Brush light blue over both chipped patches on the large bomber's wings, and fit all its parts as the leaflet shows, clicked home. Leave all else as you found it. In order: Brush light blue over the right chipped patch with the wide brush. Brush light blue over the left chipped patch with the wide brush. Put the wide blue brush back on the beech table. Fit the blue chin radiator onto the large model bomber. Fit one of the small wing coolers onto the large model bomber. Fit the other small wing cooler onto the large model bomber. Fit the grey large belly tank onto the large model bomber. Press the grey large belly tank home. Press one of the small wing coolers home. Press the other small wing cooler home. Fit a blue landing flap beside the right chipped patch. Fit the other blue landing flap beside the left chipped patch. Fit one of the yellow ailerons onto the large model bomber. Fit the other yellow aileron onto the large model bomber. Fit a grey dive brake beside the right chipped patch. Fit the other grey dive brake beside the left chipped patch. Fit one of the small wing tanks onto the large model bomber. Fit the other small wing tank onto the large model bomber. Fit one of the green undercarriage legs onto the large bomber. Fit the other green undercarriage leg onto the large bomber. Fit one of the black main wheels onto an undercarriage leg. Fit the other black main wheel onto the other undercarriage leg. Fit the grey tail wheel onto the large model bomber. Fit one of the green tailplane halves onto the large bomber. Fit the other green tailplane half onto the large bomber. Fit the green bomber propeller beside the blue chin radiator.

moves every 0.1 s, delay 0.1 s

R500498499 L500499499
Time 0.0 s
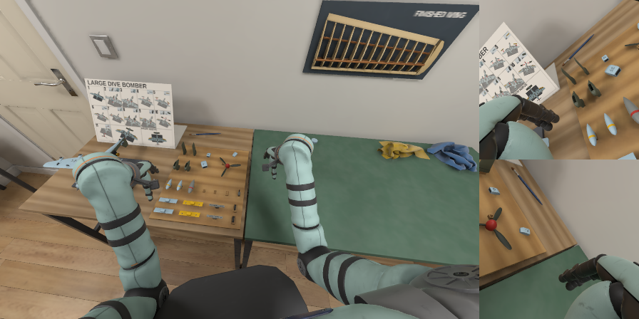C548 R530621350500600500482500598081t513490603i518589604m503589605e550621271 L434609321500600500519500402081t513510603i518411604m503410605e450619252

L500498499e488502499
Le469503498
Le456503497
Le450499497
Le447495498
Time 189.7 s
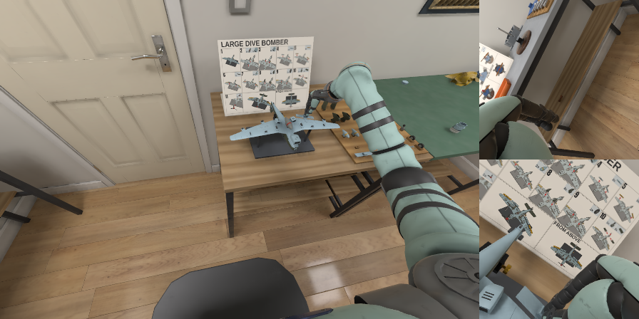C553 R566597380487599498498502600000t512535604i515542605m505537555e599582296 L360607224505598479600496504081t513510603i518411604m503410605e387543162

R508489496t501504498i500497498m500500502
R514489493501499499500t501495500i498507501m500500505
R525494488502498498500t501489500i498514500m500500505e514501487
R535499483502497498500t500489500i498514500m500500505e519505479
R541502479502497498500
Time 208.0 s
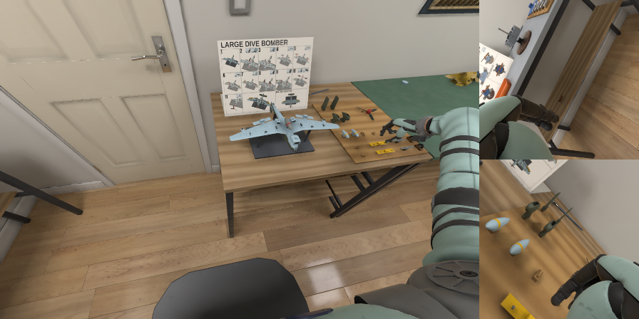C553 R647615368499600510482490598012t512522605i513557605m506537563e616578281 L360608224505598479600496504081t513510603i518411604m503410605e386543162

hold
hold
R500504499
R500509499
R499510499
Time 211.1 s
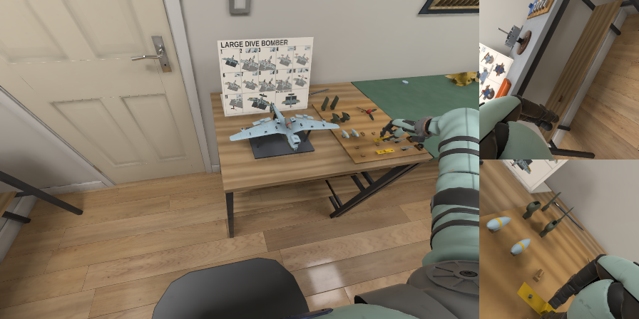C553 R647615368499600510482490598000t513532605i514549606m506537555e616578281 L360608224505598479600496504081t513510603i518411604m503410605e386543162

R490481501m500500498
R477477503501502501500
R464477505501505503500
R456480507500507503500e497511495
R452482508500507503500
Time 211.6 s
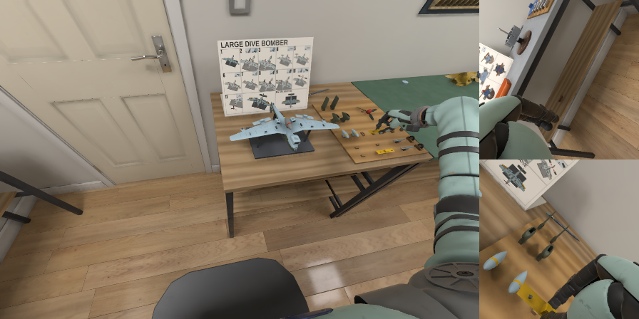C553 R635605370497599510487490599000t512531605i514549606m506537553e617580277 L360608224505598479600496504081t513510603i518411604m503410605e386543162

R450483509500507504500
R450484509500507504500
R450483509501507504500
R451484508501507504500
R452484508501507504500
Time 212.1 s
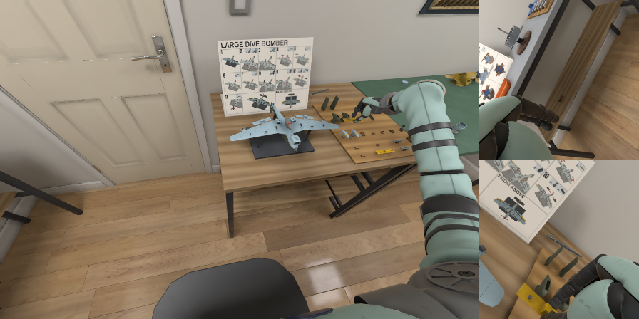C553 R608597375493599511502489599000t512531605i514549606m506537553e614584279 L360608224505598479600496504081t513510603i518411604m503410605e386543162

R455487508500506503500e485504517
R462496506500505502500
R471505504501504502500
R482511501
R492515499
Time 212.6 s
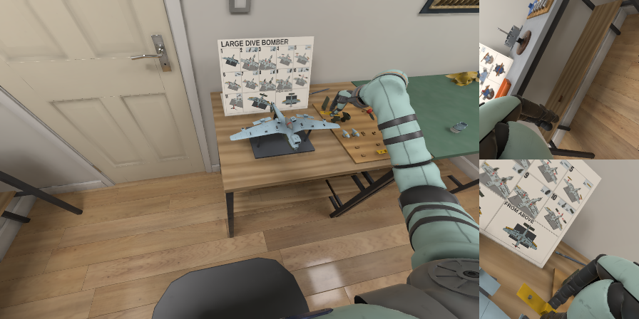C553 R587595379490599513513488598000t512531605i514549606m506537553e607586286 L360607224505598479600495504081t513510603i518411604m503410605e387543161

R498510499500500501500
hold
Rt503509497i501490496m500501499
hold
R500499499
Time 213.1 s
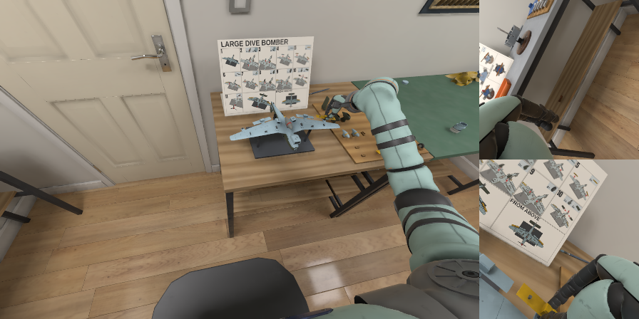C553 R586599379490599513513488598000t513531605i514549605m506537553e606588285 L360607224505598479600496504081t513510603i518411604m503410605e387543161

R501500500499501501500
R501502501498502501500
R500503500498502501500t500510497
R500502499
R500502499500500500500
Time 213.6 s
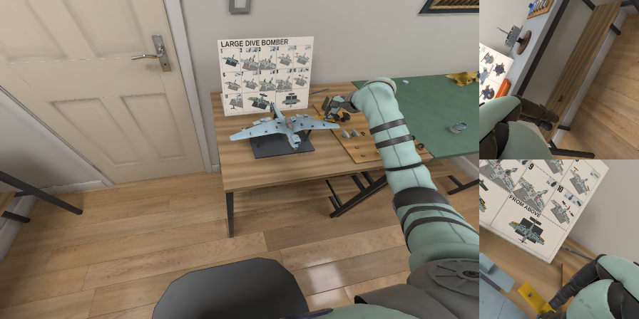C553 R586600379488599511515491598000t514531605i513549605m506538552e605588286 L360607224505598479600496504081t513510603i518411604m503410605e387543161

R500502499
R500502499
R500503499
hold
hold
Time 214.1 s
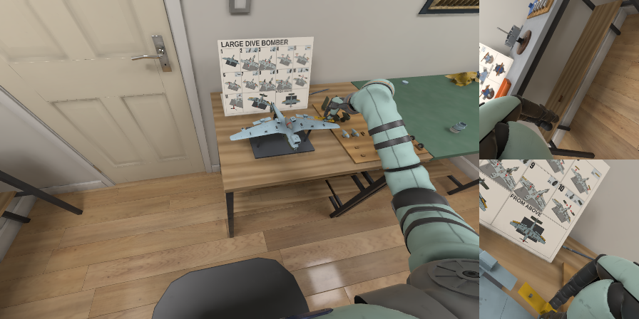C553 R586601380489599511515491598000t513532605i513550605m506538552e605589286 L360608224505598479600495504081t513510603i518411604m503410605e387543162

hold
R501501500
R501499500t501506498i501492498
Rt500502499i500497499
Rt500499500i500501500
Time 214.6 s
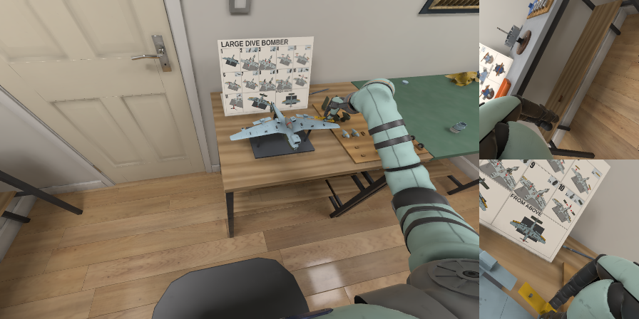C553 R586601380489599511515491598000t513531605i513549605m506538552e605589286 L360607224505598479600495504081t513510603i518411604m503410605e387543162

Ri500502500
Rt500498500i500502500
Rt500497500i500502500
Rt500492500i500505500m500500501
Rt500490500i500506500m500497503
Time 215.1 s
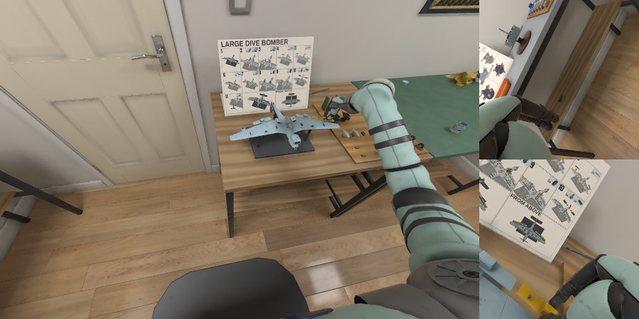C553 R586601379489599511515491598003t513530604i513552605m506538552e605589286 L360607224505598479600495504081t513510603i518411604m503410605e387543162

Rt500489500i500504500m499500506
Rt500490500m499501506
Rt500492500m500501506
R501496500497497500500t499495500
R501492500493495500500m500499503
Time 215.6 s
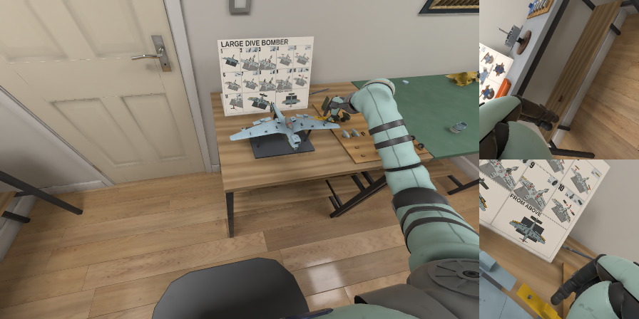C553 R586601379488599510514492599015t513520604i513557605m505537560e605588286 L360607224505598479600495504081t513510603i518411604m503410605e387543162

R501490501492494500500t500501501
R501490501493494500500t500504501
R501493500496497500500m500500501
Rt500503500
hold
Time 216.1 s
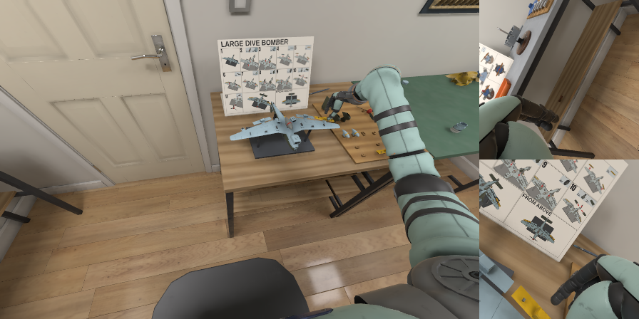C553 R586598380488599498506503600014t513521605i513557605m505537562e604582291 L360607224505598479600495504081t513510603i518411604m503410605e387543161

Rt500504500i500497500
Rt500505500i500495500
Rt500505500i500495500
Rt500506500i500495500
Rt500505500i500495500
Rt500505500i500494500
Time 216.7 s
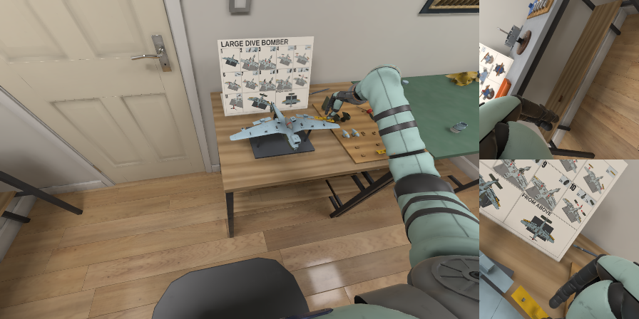C553 R586598380488599498506503600005t513527605i513552606m505537562e604582291 L360607224505598479600496504081t513510603i518411604m503410605e387543161

Rt500505500i501494500
Rt500505500i501494500
Rt500506499i501494499
R500500499t500504499
R500502499t500508497i501492497m500500498
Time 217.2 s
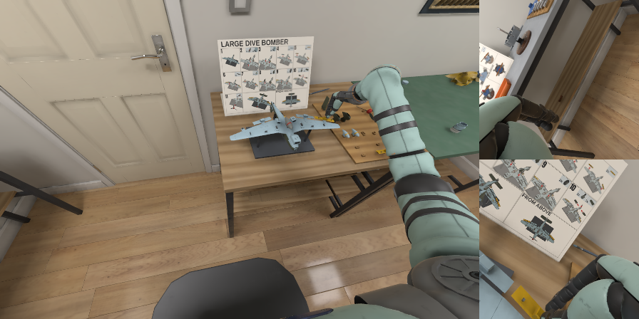C553 R586598380488599498506503600000t513534605i514545606m505537562e604582291 L360607224505598479600496504081t513510603i518411604m503410605e387543161

R500503499t501510496i502490496m500500497
R500502499i502490496
R500502499m500500497
R500502499t501507498i501493497m500500497
R499503499
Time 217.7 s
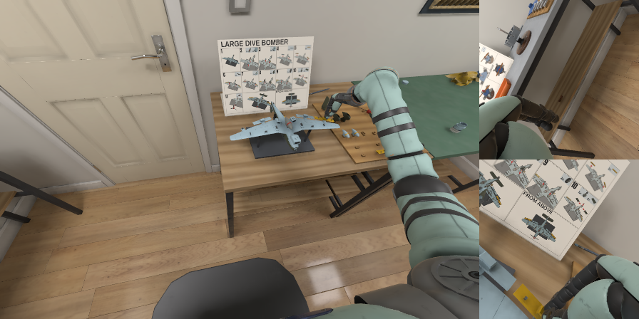C553 R586599380488599498506503600000t513535604i515543605m505537559e604583291 L360607224505598479600496504081t513510603i518411604m503410605e387543161

R499504499t501506498i500493498m500500497
hold
hold
R500504499t501508497i501492497
Rt501507498i501494498
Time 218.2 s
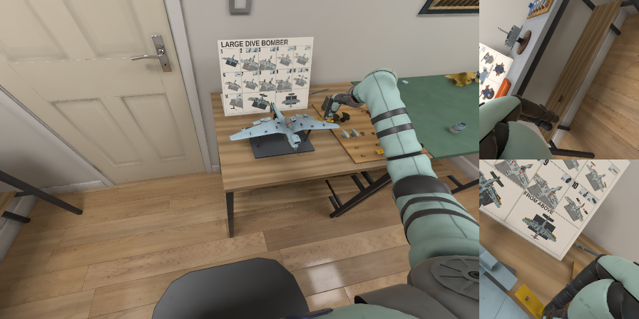C553 R586600380488599499506502600000t512535604i514542605m505537555e604584291 L360608224505598479600495504081t513510603i518411604m503410605e387543162

hold
R501501499
R501497499
R501494499t501508497i501493497
R503492499i501492497
R509489496500499500500t501504499i500497499m500500502
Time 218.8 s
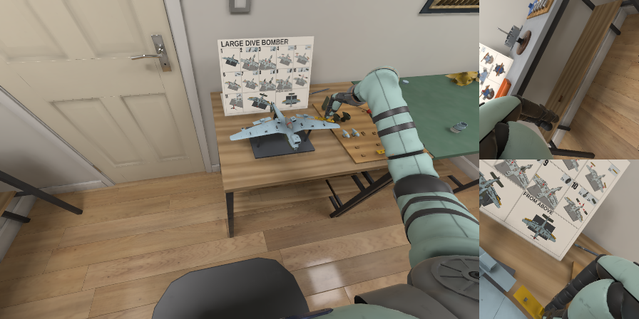C553 R586599380488599498506503600000t512535604i514543605m505537555e604583291 L360607224505598479600495504081t513510603i518411604m503410605e387543161

R517489493501498499500t501494500i499507500m500500505
R529495489502497498500t501488500i499515501m500500505
R540502485502496498500t501488500i499513500m500500505
R546505482502495498500t500491500m500500502e516503478
R549506481502494497500m500500502
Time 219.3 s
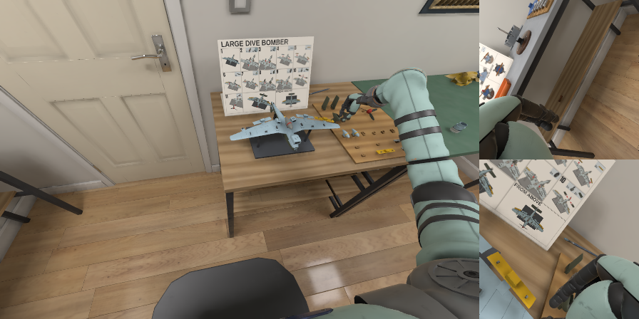C553 R601597375491600500501500600008t513525604i513555606m505537561e610581285 L360607224505598479600495504081t513510603i518411604m503410605e387543161

R549506481503494496500
R549506481503495497500
R549506481503495497500
R549506481503495497500
R548507481503495497500
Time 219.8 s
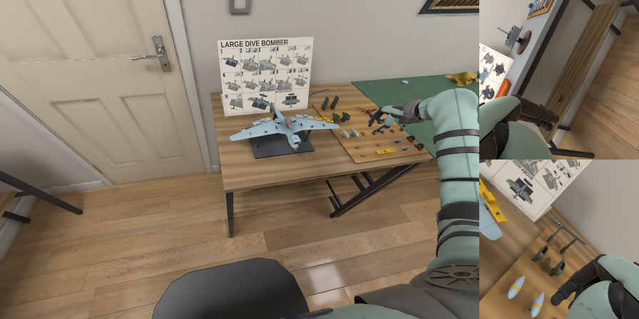C553 R628601365496600505490495599012t513522604i513557606m505537562e618582274 L360608224505598479600496504081t513510603i518411604m503410605e386543162

R547508482503495497500
R538515485502496497500
R527522489501497498500
R515523494
R505518498
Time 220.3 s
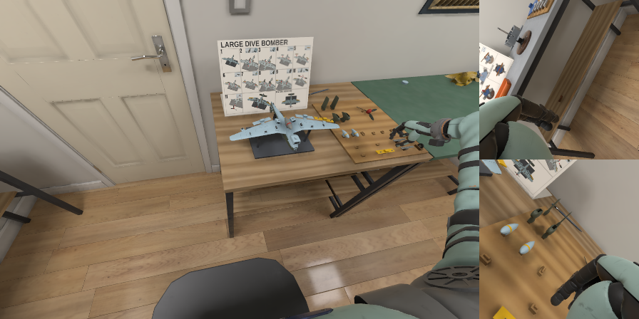C553 R648610358498600509482491598012t513522604i513557606m505537562e620581270 L360608224505598479600496504081t513510603i518411604m503410605e386543162

R501509499
R500502499500500499500
hold
hold
R499504499
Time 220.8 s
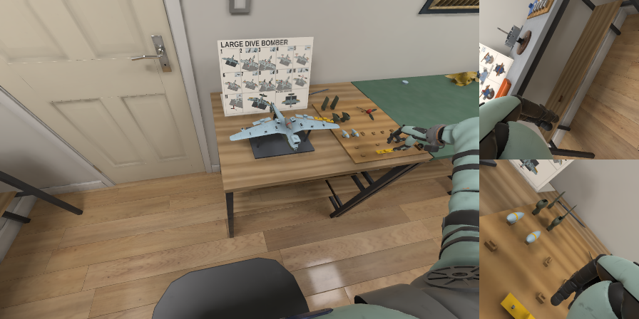C553 R649614358499600509481491598012t513522604i513557606m505537562e619583270 L360608224505598479600496504081t513510603i518411604m503410605e386543162

R499510499
R499511499
R499509499
R499507499
R500506499
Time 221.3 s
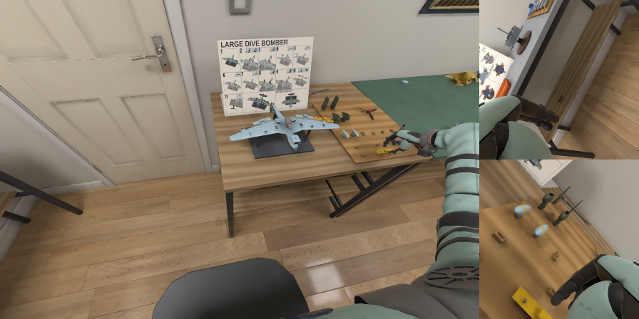C553 R649620358499600509481491598012t513522604i513557606m505537562e618585270 L360608224505598479600496504081t513510603i518411604m503410605e386543162

R500503499
hold
hold
Rt500503500i500496500
Rt500505500i500494500
Ri500494500
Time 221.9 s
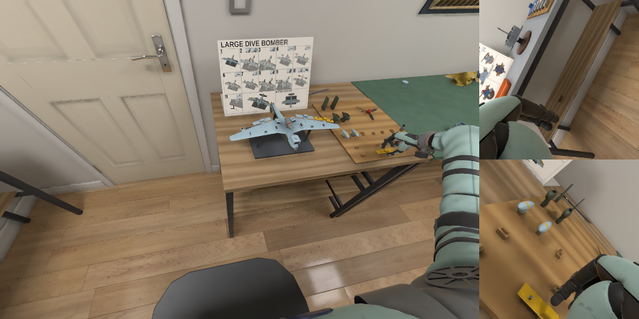C553 R649622358499600509481491598010t513523604i513555606m505537562e618586270 L360608224505598479600496504081t513510603i518411604m503410605e386543162

Rt500504500i501493500
Rt500504500i501494500
Rt500504500i501493500
R500498499t500499500i501493499
R500497499t500503499i501494498
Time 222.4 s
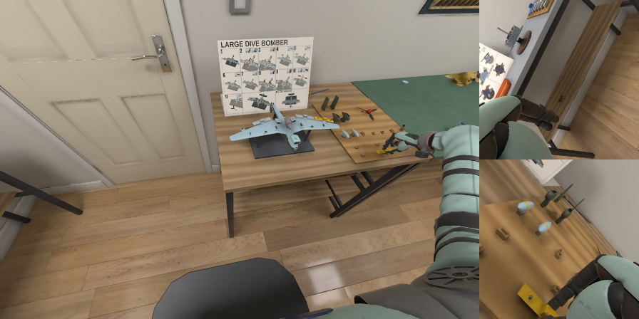C553 R649621358499600509481491598002t513528605i514548607m505537562e618586271 L360608224505598479600496504081t513510603i518411604m503410605e386543162

R500495499t500508497i501491496m500500498
R500491499t501511496i501491496m500500497
R500488498e500500500
R500486498t502511497i502490497m500500497
R499485499m500500497
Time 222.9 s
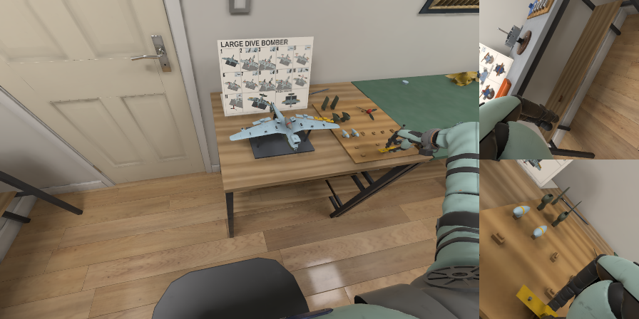C553 R649618357499600509482491598000t513528604i514546606m505537560e618585270 L360607224505598479600496504081t513510603i518411604m503410605e386543162

hold
R500496499
Ri501489496m500500497
hold
R500496499
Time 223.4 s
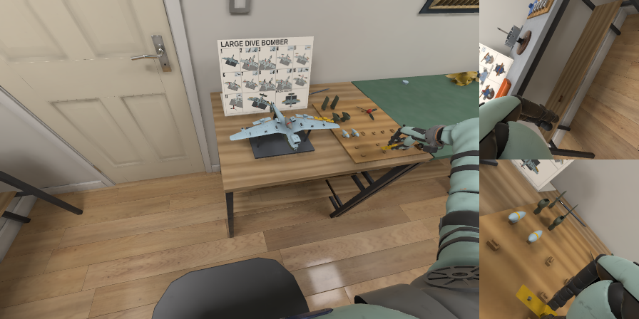C553 R649615357499600509482491598000t513529604i514546606m505537556e619584270 L360607224505598479600496504081t513510603i518411604m503410605e386543162

R500487499501500500500t501509497m500500498
R498477499
R494467499501499500500
R487460500501498499500
R474462500501498499500
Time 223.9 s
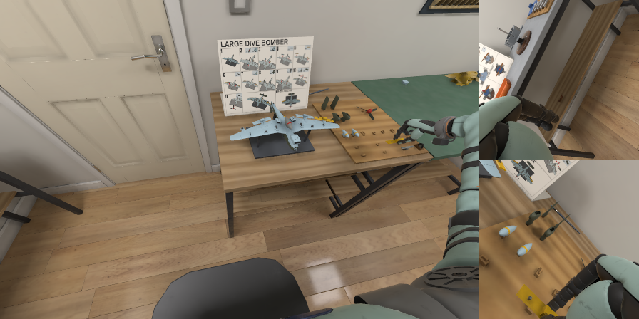C553 R647604357500599510481490598000t513528604i513546606m506537553e620581269 L360607224505598479600496504081t513510603i518411604m503410605e386543162

R461470500501498500500
R453480501501497500500
R450489502e497508497
R449494502501498500500e495509499
R448494502501498500500e495507501
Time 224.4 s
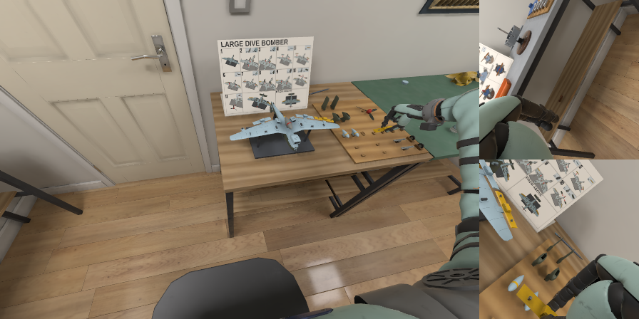C553 R625593359501599512477489597000t513528604i513546606m506537553e622581266 L360608224505598479600496504081t513510603i518411604m503410605e386543162

R447495501501498500500e495505504
R448495501501498500500e495504507
R448495502501497500500e494503511
R448495502e492502514
R448494502501498501500e491501516
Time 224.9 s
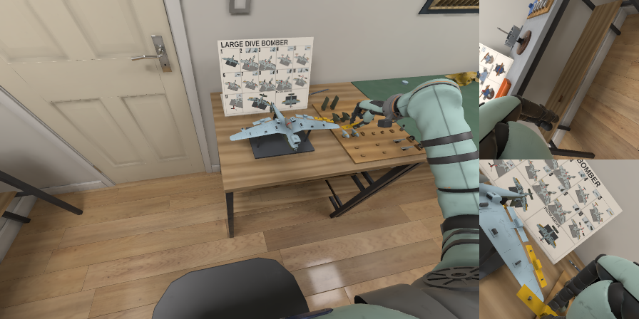C553 R596591360503599513473488596000t513528604i513546606m506537553e619584269 L360608224505598479600496504081t513510603i518411604m503410605e386543162

R448494502501498500500e489501519
R448494501501498500500e487501521
R449494501501498500500e484500523
R449494501501498500500e481501524
R449494502501498500500e478501526
